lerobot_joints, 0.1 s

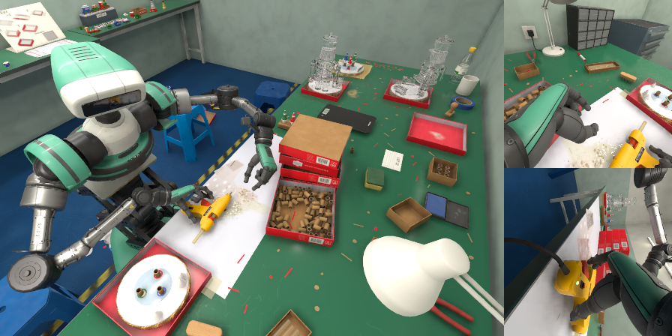R joints 61 51 -67 140 31 -47 -19, 444 14 29, 69 14 -71, -9 99 12, 96, tips 15 -8 124, 24 104 125, 6 101 125, -10 41 63, -22 39 57. L joints 95 56 -68 95 110 -55 24, 602 110 161, -24 -62 -74, -93 37 -1, 16, tips 15 -25 124, 15 -68 126, 7 -43 74, -10 -40 66, -21 -39 60. Torso joints 118. Base. Camera 923 -392 809, -38 61 -70, 86 52 -2
{"right_j1.pos": 61.2, "right_j2.pos": 51.4, "right_j3.pos": -66.6, "right_j4.pos": 139.9, "right_j5.pos": 30.5, "right_j6.pos": -46.9, "right_j7.pos": -18.7, "right_grip.pos": 100, "right_thumb_x.pos": 15.3, "right_thumb_y.pos": -8.1, "right_thumb_z.pos": 124.3, "right_index_x.pos": 23.7, "right_index_y.pos": 104.2, "right_index_z.pos": 124.8, "right_middle_x.pos": 6.2, "right_middle_y.pos": 100.9, "right_middle_z.pos": 125.3, "right_ring_x.pos": -10.1, "right_ring_y.pos": 40.5, "right_ring_z.pos": 62.7, "right_little_x.pos": -21.9, "right_little_y.pos": 39.4, "right_little_z.pos": 56.7, "left_j1.pos": 95.1, "left_j2.pos": 55.9, "left_j3.pos": -67.5, "left_j4.pos": 94.5, "left_j5.pos": 110.0, "left_j6.pos": -54.7, "left_j7.pos": 23.5, "left_grip.pos": 16, "left_thumb_x.pos": 15.2, "left_thumb_y.pos": -25.2, "left_thumb_z.pos": 124.4, "left_index_x.pos": 15.1, "left_index_y.pos": -68.4, "left_index_z.pos": 125.5, "left_middle_x.pos": 6.5, "left_middle_y.pos": -43.3, "left_middle_z.pos": 73.9, "left_ring_x.pos": -10.0, "left_ring_y.pos": -40.0, "left_ring_z.pos": 66.1, "left_little_x.pos": -21.2, "left_little_y.pos": -38.8, "left_little_z.pos": 59.8, "t1.pos": 117.7, "forward.pos": 0.0, "left.pos": 0.0, "turn_left.pos": 0.0}

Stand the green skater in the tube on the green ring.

{"right_j1.pos": 61.2, "right_j2.pos": 51.4, "right_j3.pos": -66.6, "right_j4.pos": 139.9, "right_j5.pos": 30.5, "right_j6.pos": -46.9, "right_j7.pos": -18.7, "right_grip.pos": 99, "right_thumb_x.pos": 15.4, "right_thumb_y.pos": -8.1, "right_thumb_z.pos": 124.4, "right_index_x.pos": 23.8, "right_index_y.pos": 101.6, "right_index_z.pos": 125.3, "right_middle_x.pos": 6.1, "right_middle_y.pos": 100.9, "right_middle_z.pos": 125.5, "right_ring_x.pos": -10.1, "right_ring_y.pos": 40.6, "right_ring_z.pos": 65.2, "right_little_x.pos": -21.0, "right_little_y.pos": 39.4, "right_little_z.pos": 58.7, "left_j1.pos": 95.1, "left_j2.pos": 55.9, "left_j3.pos": -67.5, "left_j4.pos": 94.5, "left_j5.pos": 110.0, "left_j6.pos": -54.7, "left_j7.pos": 23.6, "left_grip.pos": 17, "left_thumb_x.pos": 15.4, "left_thumb_y.pos": -25.1, "left_thumb_z.pos": 124.4, "left_index_x.pos": 14.5, "left_index_y.pos": -67.6, "left_index_z.pos": 125.5, "left_middle_x.pos": 6.4, "left_middle_y.pos": -43.4, "left_middle_z.pos": 73.8, "left_ring_x.pos": -10.1, "left_ring_y.pos": -40.0, "left_ring_z.pos": 65.8, "left_little_x.pos": -21.3, "left_little_y.pos": -39.3, "left_little_z.pos": 59.5, "t1.pos": 117.7, "forward.pos": 0.0, "left.pos": 0.0, "turn_left.pos": 0.0}
